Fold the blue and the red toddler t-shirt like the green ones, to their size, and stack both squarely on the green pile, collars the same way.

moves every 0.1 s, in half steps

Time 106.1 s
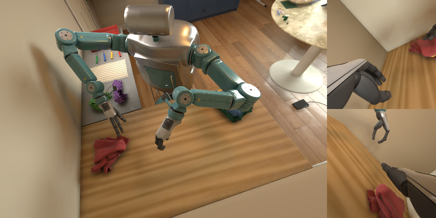C556 R416682349512597477544474414031t563599578i526641601m504649607e362606432 L481662313490599486555517582026t515474625i521432625m504432625e569641349

Rt511435539i495470523m500474516
Rt475414544i496470520m500462515
Rt445419528i497477512m500471508
Rt451451511i499489505
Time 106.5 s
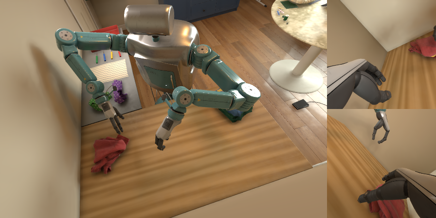C556 R416682349512597477544474414080t549516625i522610623m504613625e362606432 L481662313490599486555517582026t515474625i521432625m504432625e569641349

Rt472472498m500494500
Rt491487497m500496500
Rt492493498
R499496504500502500500t494507500i500496501m500495500 L493500502t500502500i500498500m500498500
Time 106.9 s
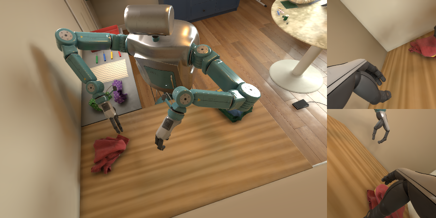C556 R416682349512597477544474414096t518488623i521606624m504606625e362606432 L481662313490599486555517582027t515474625i521432625m504432625e569641349

R494482517502508500500t496511501i500491501m500490500e493494521 L478500507500504498500
R490468533504516501500t499512501i500488501m500487501e486488540 L455500514502506499500
R484452548506522501500t499512500i500488500m500487500e482488557 L433500521503508497500
R482446557508528502500t500512500i500489500m500488500e479490567 L420502524503510497500
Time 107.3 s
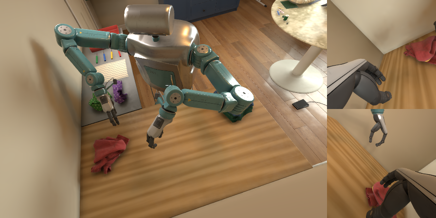C556 R413674357508597479532477408072t515504625i521591626m504591625e360605439 L470662316491599488559514579030t515476625i521430625m504430625e561641346

R479446559510530502500t500512500i500489500m500488500e480498565 L416502525505512497500
R482450555510530502500t500512500i500488500m500488500e480508555 L416504525505512497500
R483458551508530502500t500501500i500497500m500496500e483514545 L416506525503510497500
R482466549508528502500t501512498i500494499m500497499e487516536 L416506525503512497500
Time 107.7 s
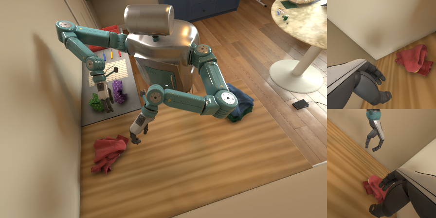C556 R409665369503599483511483402051t515514624i521580626m504580625e355606452 L453663322493599492566510574030t515476625i521430625m504430625e544640341

R483474545508524502500t500501500i500497500m500497500e488514530 L416506523503514497500
R483480543508520502500t500503500i500495500m500495500e489516526 L416506523503516497500
R483486543508516500500t500510499i500492500m500495500e489520528 L414510524503518497500
R481488543508514500500t500499500i500499500m499500500e489524528 L411516526503518497500
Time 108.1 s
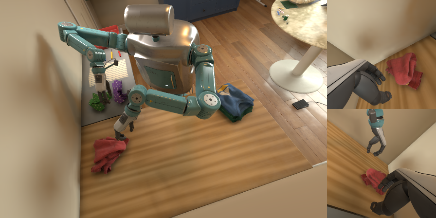C556 R406661379500599489497489401036t516523624i521573625m504575625e353610458 L435665327496600495575506566030t515476625i521430625m504430625e527639341

R482490541508512500500t500498500i500501500m499500500e489524526 L409518525502520499500
R482490539508512500500e490524524 L411518526502520499500
R483490537508512500500m500499500e492520523 L414524524502520499500
R482492531508510500500 L415528520503520497500
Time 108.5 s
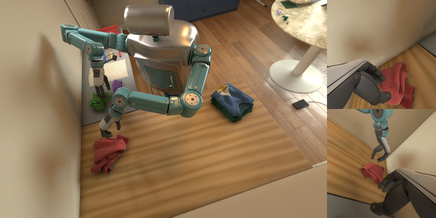C556 R402659386500600494489494401041t515519624i521575625m504575625e351615464 L418669332497600498583503556030t515476625i521430625m504430625e511640344

R486492523508510500500 L419530519503520497500
R489492520508512500500 L425534519500518498500
R495494513506510499500e499502496 L435538515500518498500e443502529
R498496508504508499500e498504491 L441546512500518498500e450492527
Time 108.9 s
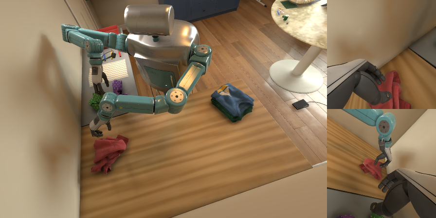C556 R400657391500600499481499402041t515519624i521575625m504575625e351616466 L401677337500600500591500542030t515476625i521430625m504430625e496641350

R499498504 L446558509500516500500e456492526
R500498502 L455566505500514502500e463502524
L469556501500510502500e472512520
R500498500 L481540502500506502500
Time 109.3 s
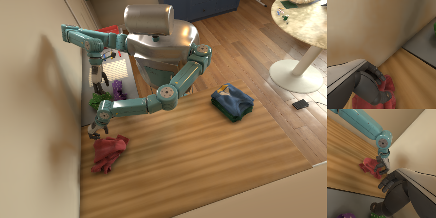C556 R400657392500600500480500402041t515519624i521575625m504575625e351616466 L392689338500600500594500534030t515476625i521430625m504430625e488641356

L492520500
hold
hold
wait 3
L501500502
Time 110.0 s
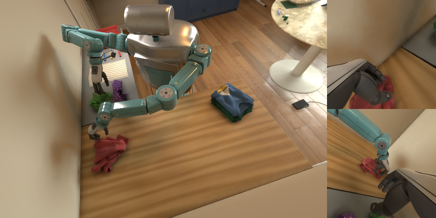C556 R400656392500600500480500402041t515519624i521575625m504575625e351616466 L392691338500600499594501533030t515476625i521430625m504430625e487643357

hold
hold
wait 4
L498504501
L495508505
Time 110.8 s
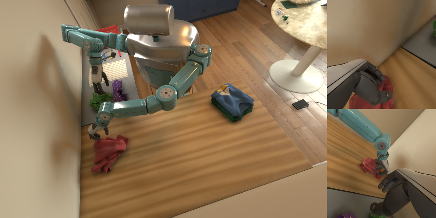C556 R400656392500600500480500402041t515519624i521575625m504575625e351616466 L392692339500600500594500533030t515476625i521430625m504430625e487643357

L490514506500498502500
L490518506499498504500
L491520504499498504500
L493520504
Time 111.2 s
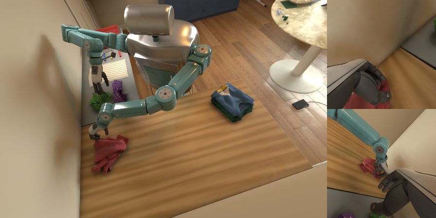C556 R400657392500600500480500402041t515519624i521575625m504575625e351616466 L390695340498600499594503534030t515476625i521430625m504430625e486645358

L495522503500500502500
L496524499500500502500
L499520496
L502514492
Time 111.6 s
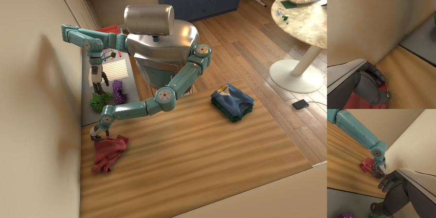C556 R400657392500600500480500402041t515519624i521575625m504575625e351616466 L389700340497600499594503535030t515476625i521430625m504430625e485648358

L503510486
L504508483
L503508488
L501508494
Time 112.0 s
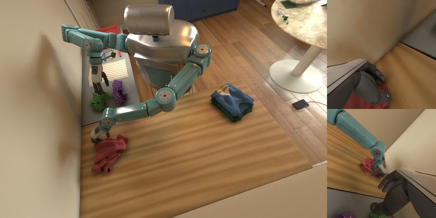C556 R400657392500600500480500402041t515519624i521575625m504575625e351616466 L390701337497600499594504534030t515476625i521430625m504430625e485649359

L500506498
hold
hold
hold
hold
Li501500500
hold
hold
hold
hold
hold
Li499500500
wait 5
Lt500499499
Lm501500500
hold
hold
Lt500501501i501500500
hold
Lm499500501
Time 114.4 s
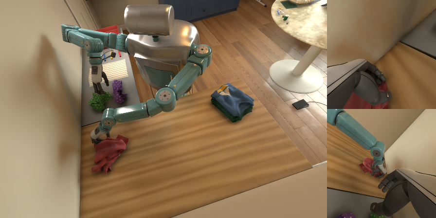C556 R400656392500600500480500402041t515519624i521575625m504575625e351616466 L390702337496600499594504535029t515475624i522431625m504431626e485649359

hold
Lm499500500
hold
Li499500500
hold
L502500500
L502494499
L501492494
